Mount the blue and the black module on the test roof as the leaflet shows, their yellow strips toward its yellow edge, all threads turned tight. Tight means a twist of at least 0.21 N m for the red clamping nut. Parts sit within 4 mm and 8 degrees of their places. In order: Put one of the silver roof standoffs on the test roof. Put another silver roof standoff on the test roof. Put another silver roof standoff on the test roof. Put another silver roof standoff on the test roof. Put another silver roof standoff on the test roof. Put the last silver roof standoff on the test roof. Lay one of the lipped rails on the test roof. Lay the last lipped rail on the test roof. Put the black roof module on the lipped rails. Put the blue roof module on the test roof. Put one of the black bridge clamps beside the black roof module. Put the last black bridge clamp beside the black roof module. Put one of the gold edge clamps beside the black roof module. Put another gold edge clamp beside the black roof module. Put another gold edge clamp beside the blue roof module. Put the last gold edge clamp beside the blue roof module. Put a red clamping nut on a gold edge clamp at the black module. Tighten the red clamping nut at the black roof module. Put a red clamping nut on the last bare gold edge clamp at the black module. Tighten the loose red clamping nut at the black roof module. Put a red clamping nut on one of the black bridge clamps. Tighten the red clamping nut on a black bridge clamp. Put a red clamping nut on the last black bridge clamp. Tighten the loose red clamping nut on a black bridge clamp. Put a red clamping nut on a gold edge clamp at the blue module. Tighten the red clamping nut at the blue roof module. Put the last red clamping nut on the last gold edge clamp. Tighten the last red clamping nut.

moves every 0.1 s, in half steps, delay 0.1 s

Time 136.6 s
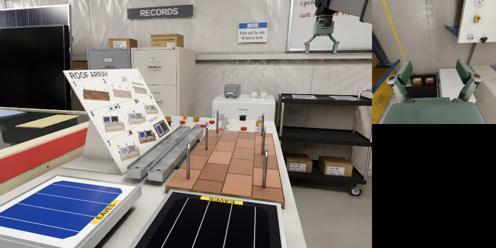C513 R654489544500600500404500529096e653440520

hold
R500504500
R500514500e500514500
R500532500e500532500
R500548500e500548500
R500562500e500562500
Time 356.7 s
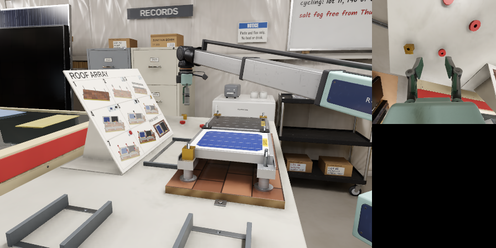C513 R506546569500600499508499400051e520492547

R503560587502516501500
R501542559502512501500
R500524534
R501512516500504500500
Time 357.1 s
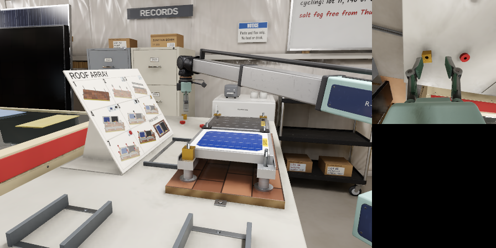C513 R506555583500600500499500400051e519501561

R501504507
hold
R499500502
hold
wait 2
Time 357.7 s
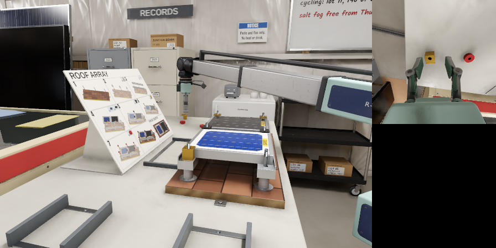C513 R506556584500600500498500400051e519502563

R502506501500496500500
R501514503500492500500
R500526504500488500500
R500532504500488500500
R500534504
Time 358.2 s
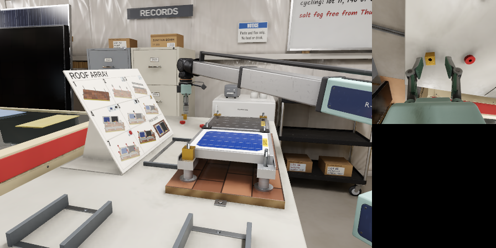C513 R506558585500600500502500400051e519504564

R500530504
R501520503
hold
hold
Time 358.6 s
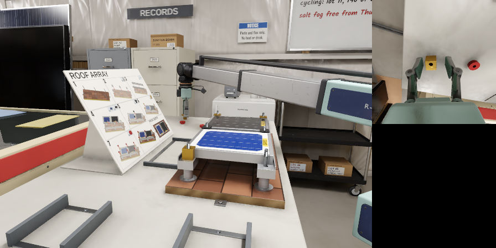C513 R506563586500600500505500400051e519509564

R500500500500500500465
hold
hold
hold
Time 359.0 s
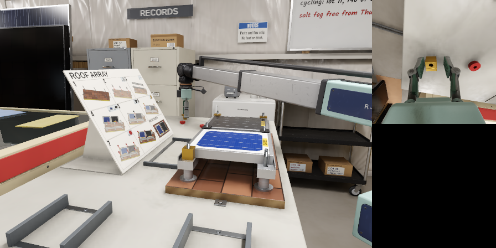C513 R506563586500600500505500400036e519509565

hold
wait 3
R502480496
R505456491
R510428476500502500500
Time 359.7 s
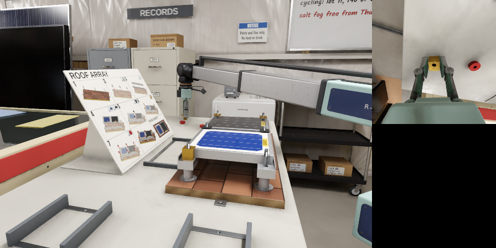C513 R506563585500600499505499400025e519508564

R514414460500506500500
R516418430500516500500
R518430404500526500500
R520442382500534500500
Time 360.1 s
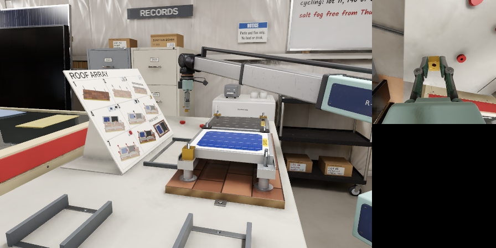C513 R508550580500600500502500400026e521497559

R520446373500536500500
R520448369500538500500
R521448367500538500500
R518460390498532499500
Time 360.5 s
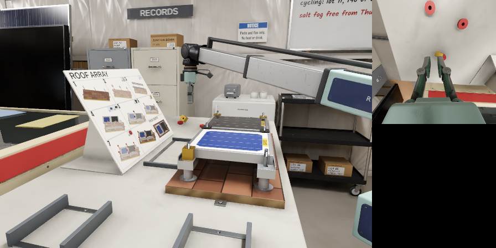C513 R511541560500600500482500402016e525489539

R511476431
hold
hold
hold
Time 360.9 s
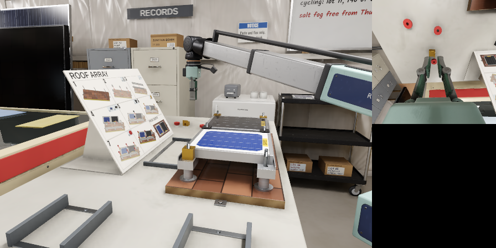C513 R514536545500600500468500405016e528484525

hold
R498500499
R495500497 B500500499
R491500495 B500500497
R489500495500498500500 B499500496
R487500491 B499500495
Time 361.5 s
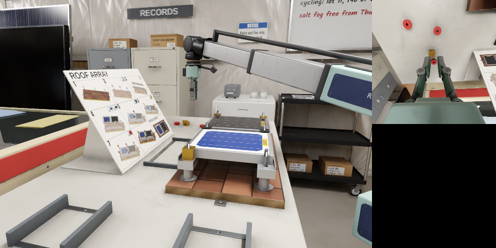C513 R514536546500600500468500405016e528484526

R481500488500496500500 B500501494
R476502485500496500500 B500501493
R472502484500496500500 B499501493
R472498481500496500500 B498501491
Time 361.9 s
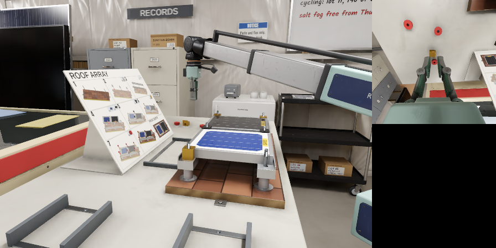C513 R514536546500600500468500405016e528484526

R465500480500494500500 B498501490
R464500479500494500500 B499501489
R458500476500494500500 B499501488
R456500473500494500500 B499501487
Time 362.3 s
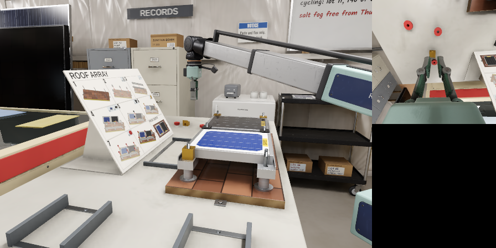C513 R515536546500600500468500405016e528484526

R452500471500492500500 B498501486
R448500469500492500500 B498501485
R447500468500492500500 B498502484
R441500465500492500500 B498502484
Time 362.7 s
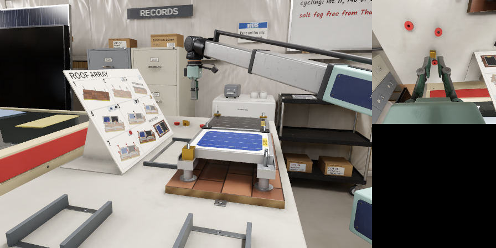C513 R515536546500600500468500405016e529484526

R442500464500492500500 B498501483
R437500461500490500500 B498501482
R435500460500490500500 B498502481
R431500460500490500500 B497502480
